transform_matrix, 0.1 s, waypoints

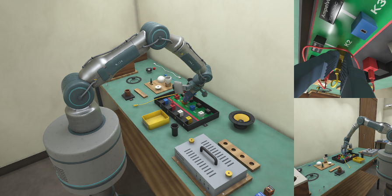R 626 -154 48, 3 52 -86, -99 14 5, 9. Base. Camera -367 -791 784, 62 60 -51, 65 -75 -10
matrix: -0.143 -0.989 0.032 0.626 -0.844 0.139 0.517 -0.154 -0.516 0.047 -0.855 0.048; gripper: 0.009
base: 0.000 0.000 0.000

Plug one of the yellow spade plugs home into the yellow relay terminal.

matrix: -0.138 -0.990 0.026 0.626 -0.845 0.131 0.518 -0.154 -0.516 0.050 -0.855 0.046; gripper: 0.000
base: 0.000 -0.001 0.000
